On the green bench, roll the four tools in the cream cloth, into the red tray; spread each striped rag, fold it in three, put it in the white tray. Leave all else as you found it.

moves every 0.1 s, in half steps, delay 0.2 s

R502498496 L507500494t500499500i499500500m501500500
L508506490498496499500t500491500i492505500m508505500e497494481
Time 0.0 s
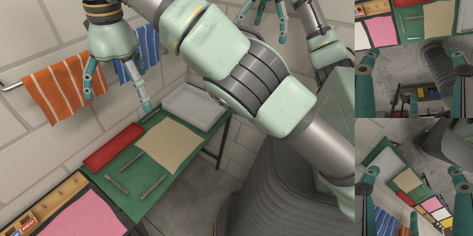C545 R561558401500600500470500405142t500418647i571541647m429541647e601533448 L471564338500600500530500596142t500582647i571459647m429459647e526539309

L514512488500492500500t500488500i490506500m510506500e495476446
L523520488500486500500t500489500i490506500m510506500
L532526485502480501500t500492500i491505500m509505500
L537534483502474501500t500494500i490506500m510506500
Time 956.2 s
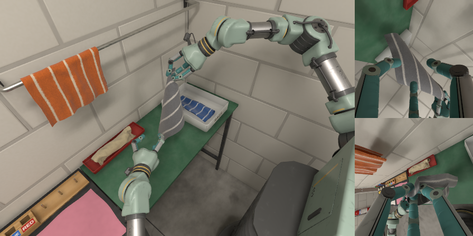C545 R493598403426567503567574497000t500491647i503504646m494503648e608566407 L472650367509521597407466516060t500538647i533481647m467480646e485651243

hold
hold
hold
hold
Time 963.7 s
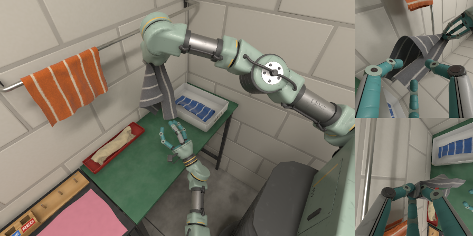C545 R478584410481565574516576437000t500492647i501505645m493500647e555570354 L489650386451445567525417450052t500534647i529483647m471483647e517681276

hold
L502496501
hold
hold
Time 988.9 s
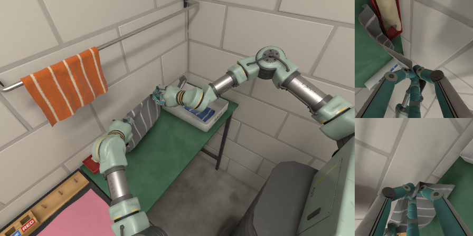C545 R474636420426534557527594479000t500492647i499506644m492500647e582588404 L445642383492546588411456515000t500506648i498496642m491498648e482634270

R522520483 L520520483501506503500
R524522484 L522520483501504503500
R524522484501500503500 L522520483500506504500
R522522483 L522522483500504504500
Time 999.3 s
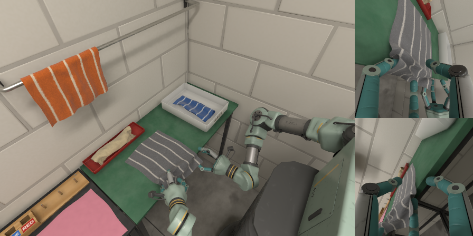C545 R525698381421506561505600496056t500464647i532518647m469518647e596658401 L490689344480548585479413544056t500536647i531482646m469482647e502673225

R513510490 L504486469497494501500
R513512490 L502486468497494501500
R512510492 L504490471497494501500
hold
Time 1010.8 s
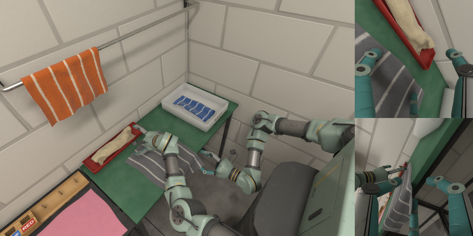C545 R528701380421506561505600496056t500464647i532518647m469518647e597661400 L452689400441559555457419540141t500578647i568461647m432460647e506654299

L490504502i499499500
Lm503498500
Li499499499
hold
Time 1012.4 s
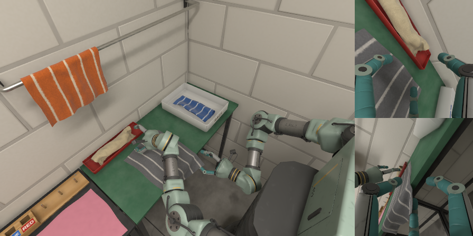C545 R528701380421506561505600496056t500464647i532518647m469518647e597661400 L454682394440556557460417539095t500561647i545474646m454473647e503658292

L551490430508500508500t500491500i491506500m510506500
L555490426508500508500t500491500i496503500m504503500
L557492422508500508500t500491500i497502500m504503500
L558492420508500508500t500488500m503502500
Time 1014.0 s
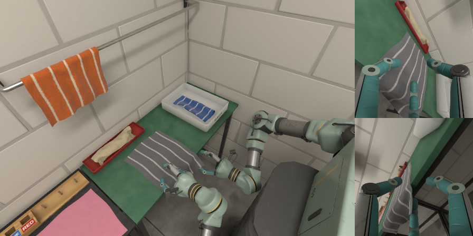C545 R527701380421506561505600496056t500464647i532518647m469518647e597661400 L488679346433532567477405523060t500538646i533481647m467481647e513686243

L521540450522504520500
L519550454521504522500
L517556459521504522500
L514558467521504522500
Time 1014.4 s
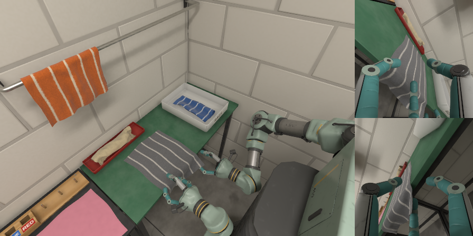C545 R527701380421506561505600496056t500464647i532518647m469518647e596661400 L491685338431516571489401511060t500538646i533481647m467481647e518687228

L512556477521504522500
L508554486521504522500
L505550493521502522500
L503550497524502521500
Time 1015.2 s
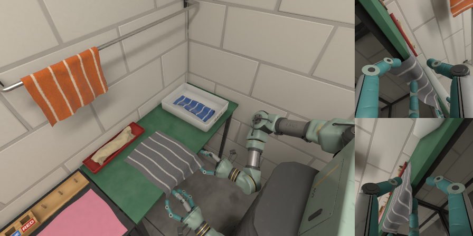C545 R527701380421506561505600496056t500464647i532518647m469518647e596661400 L493704333434480572513402485060t500538646i533481647m467481647e529692224

L502542501520500519500
L502536501517500516500
L502528501512500512500
L502520501510500508500
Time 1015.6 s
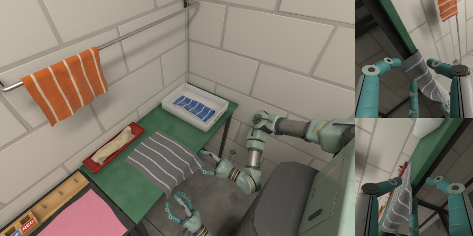C545 R527701380421506561505600496056t500464647i532518647m469518647e596661400 L493711333437464569525407474060t500538646i533481647m467481647e533696232

hold
L501502498502500501500
hold
hold
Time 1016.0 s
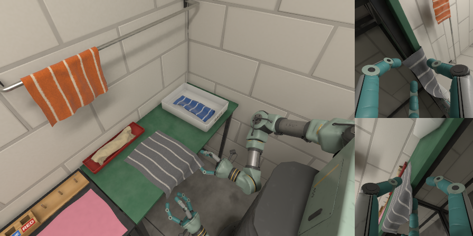C545 R527701380421506561505600496056t500464647i532518647m469518647e596661400 L493714333439459567528409470060t500538646i533481647m467481647e534697237

hold
hold
hold
L500498500
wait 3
L502502505500498500500
L503506512500494500500
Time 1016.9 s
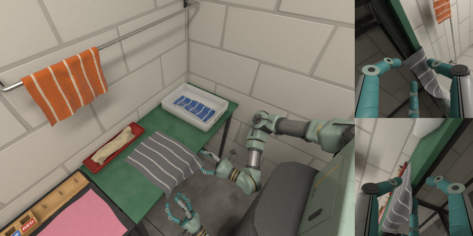C545 R527701380421506561505600496056t500464647i532518647m469518647e596661400 L493714333438459568528409470060t500538646i533481647m467481647e534697236

L504508517500492500500
L503506519500492500500
L499504519500492500500
L497502518500490500500
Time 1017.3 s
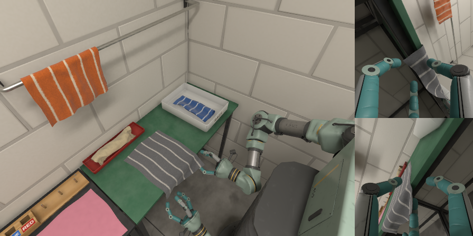C545 R527701380421506561505600496056t500464647i532518647m469518647e596661400 L493716335436459566528409471060t500538646i533481647m467481647e536698240

L493500521500490500500
L491498520500490500500
L491496522500492500500
L490498518500492500500
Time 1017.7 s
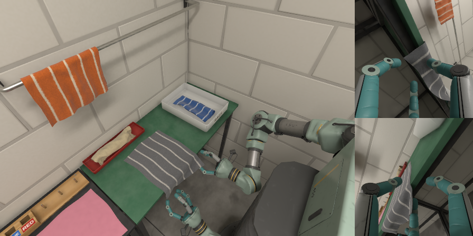C545 R527701380421506561505600496056t500464647i532518647m469518647e596661400 L492716338433459562530409473060t500538646i533481647m467481647e539699246

L494498515500492500500
Rt500505500i496498500m504497500 L494498508500492500500t500497500i497502500m504502500
R500498496t500506500 L498490506500492500500t500496500i496503500m505503500
R499500493t500506500i496497500m504497500 L498484499
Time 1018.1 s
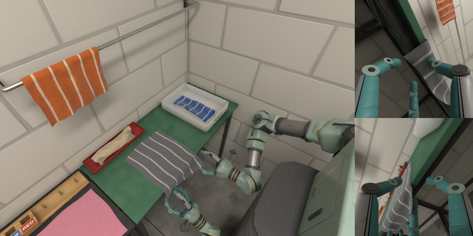C545 R527701380421506561505600496056t500464647i532518647m469518647e596661400 L490716341430459559531409474060t500538646i533481647m467481647e540699251

R498500488501500503500t500506500i496497500m504497500 L500478496500496500500t500496500i496502500m505503500
R497502486t500506500i496497500m505497500 L500476494t500496501i496502500m505503500
R496502483503500503500t500506500i496498500 L499476491t500496500i496502500m505503500
R496502483503498503500t500506500i496498500m505498500 L499478491t500496500i496502500m505503500
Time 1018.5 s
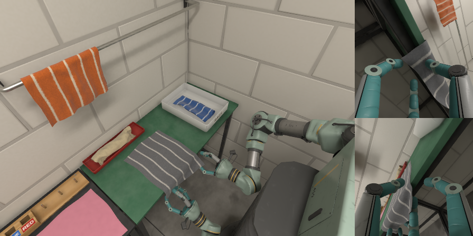C545 R527701379421506561504600496043t500472647i527515647m474515647e596663398 L490714342428460556532409475049t500533646i528484646m473484647e540699250

R496502483t500506500i496498500m505498500 L500482489t500495500i496502500m505503500
R498502484503498503500t500506500i496498500m505497500 L502484490t500495500i496502500m505503500
R499502482503498503500t500506500i496498500m505497500e503516488 L501486487t500495500i496502500m505503500
R499502482503498503500t500506500i496498500m505497500e505516489 L501488487t500495500i496502500m505503500
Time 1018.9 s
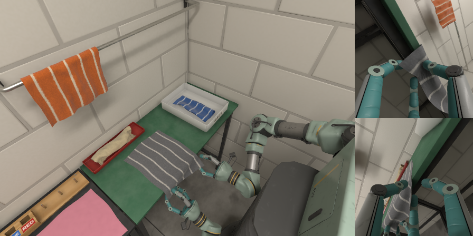C545 R526702376421504561503600498031t500480647i522513647m480512647e595665396 L490711340428460556532409475038t500528647i524486646m479488647e539699247

R496502483t500506500i496498500m505497500e502514490 L501492487t500495500i496503500m505503500
R494502484501496503500t500506500i496498500m505497500 L502494490t500495500i496503500m505503500
R494502484t500506500i496497500m505497500 L502496490t500495500i496503500m505503500
R494502484503496503500t500506500i496497500m505497500 L502496490t500495500i496502500m505503499
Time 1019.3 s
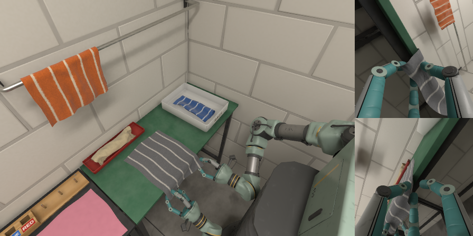C545 R526703373420502560501600499018t500487647i518510647m485509647e596667394 L490710338428460556532409475026t500522647i519489647m484491647e539699244

R496500490t500506500i495497500m505497500 L502496490t500495500i496502500m505503499
R497498492t500506500i495498500m505497500 L501496492t500495500i496502500m505503500
R498498495t500507499i495498500m505497499 L503496493t500495500i496502500
R498498495i495497500m506496499 L502496494499502497500t500495500i496502500m504502500
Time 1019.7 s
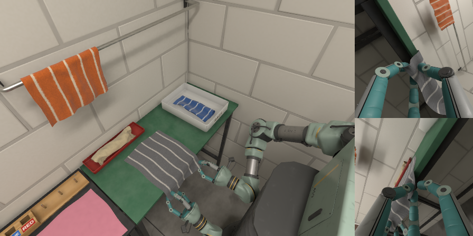C545 R524703371419500558500600500007t500493648i513507647m490506647e595668393 L490709337428459556532409475014t500516647i515491647m490494646e539699242

R498498495i495497500m503497498 L502496494t500495500i496503500m505503500
Rt500504498i495497500 Lt500495500i495503500m505503500
Ri494497499 L503496497500502500500t500495500i495503500m505503500
Ri494496499 Lt500493499i495503499m507504498
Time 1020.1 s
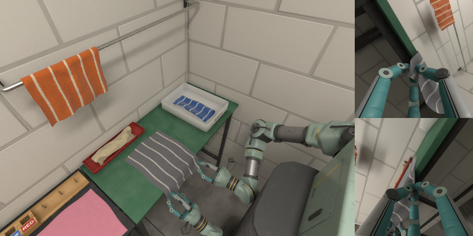C545 R524703370419500558500600500002t500495649i509505647m491507649e594668392 L490709336428461557531408476005t500511647i511494647m493496648e538699241

Ri494496499 L503496497t500492499i495503500m503503498
R501496498i493496499 Lt500497498i494503499
Rt500516491i483490488m518488489 Li494504499
Rt500528481i469482472m531480474 Li492505498
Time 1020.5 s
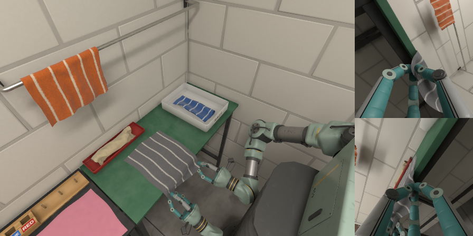C545 R524703370419500558500600500001t500494649i506504649m490507648e594668392 L490709336428461558531408475002t500509649i508495648m494494649e538699240

Rt500536472i461478457m540476460 Lt500482491i483510488m519512487
R503496499 Lt500470482i471517473m532519472
Ri461477458m538476461 Lt500462473i463522458m539524458
Rt500533474 Li463523459
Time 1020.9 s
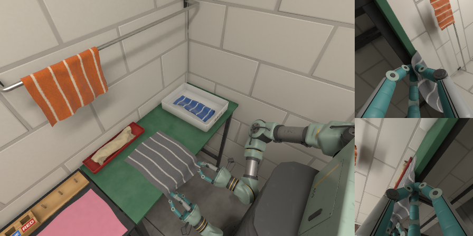C545 R524703370419500558500600500000t500497647i506504649m492507648e594668392 L490709336428461558531408475000t500509648i505496648m494495648e538699240

Lt500465474i464523460
hold
hold
hold
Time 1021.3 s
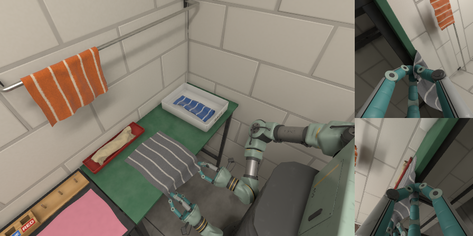C545 R524703370419500558500600500000t500497647i506504648m492507647e594668392 L490709336428461558531408475000t500508648i505496648m495495648e538699240

hold
hold
hold
hold
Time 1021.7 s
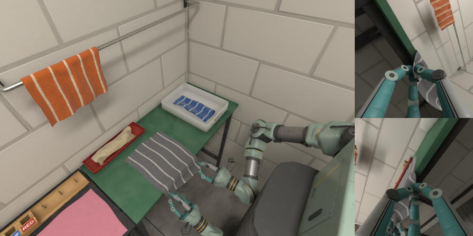C545 R524703370419500558500600500000t500497647i506504648m492507647e594668392 L490709336428461558531408475000t500508648i505496648m495495648e538699240

hold
hold
hold
hold
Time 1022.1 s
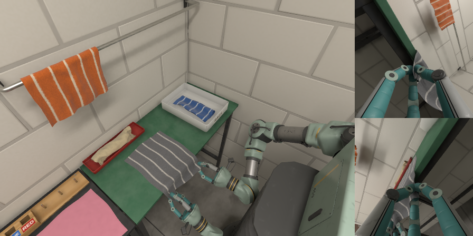C545 R524703370419500558500600500000t500497647i506504648m492507647e594668392 L490709336428461558531408475000t500508648i505496648m495495648e538699240

hold
hold
hold
hold
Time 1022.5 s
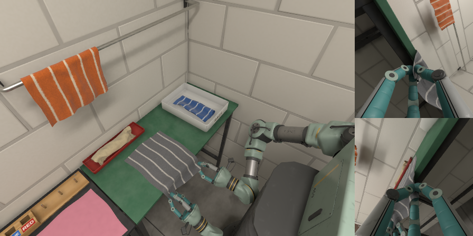C545 R524703370419500558500600500000t500497647i506504648m492507647e594668392 L490709336428461558531408475000t500508648i505496648m495495648e538699240

hold
hold
hold
Ri464475459
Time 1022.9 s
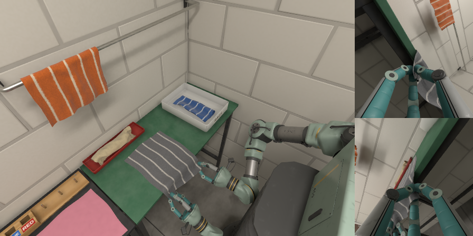C545 R524703370419500558500600500000t500497647i504505648m491506648e594668392 L490709336428461558531408475000t500508648i505496648m495495648e538699240

hold
Ri471471463
Rt500519484i488475479m530496475
Rt500513489i496478488m520502486
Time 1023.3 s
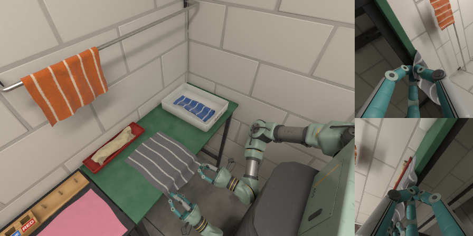C545 R524703370419500558500600500019t500513638i478507631m505484634e594668392 L490709336428461558531408475000t500508648i505496648m495495648e538699240

Rt500513489i495477488m521501485
Rt500510490i495477487m524501482
Rm525501480
Ri496477487m525501480
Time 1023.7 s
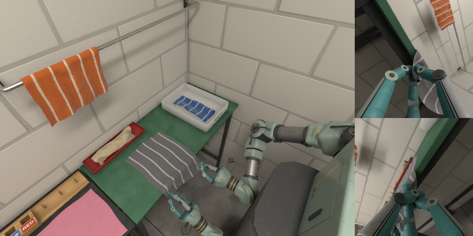C545 R524703370419500558500600500024t500517636i475507631m503483636e594668392 L490709336428461558531408475000t500508648i505496648m495495648e538699240

Rt500509491i496477487
Rt500481511i529496516m492520511
Rt500478511
hold
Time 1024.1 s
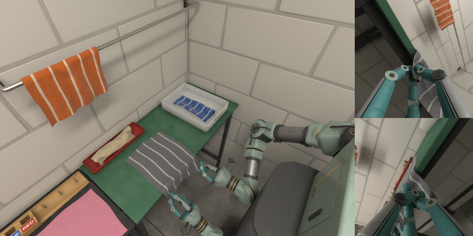C545 R524703370419500558500600500024t500516636i475506631m503483637e594668392 L490709336428461558531408475000t500508648i505496648m495495648e538699240

Rt500485507
hold
hold
Ri516497507m505512501
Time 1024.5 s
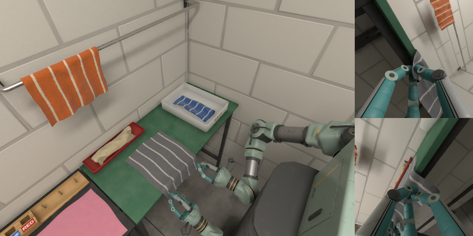C545 R524703370419500558500600500004t500501644i488506639m490490645e594668392 L490709336428461558531408475000t500508648i505496648m495495648e538699240

hold
Rt500495502
Rt500496501i514496506m506511501
Rt500497501i513495505m507510501
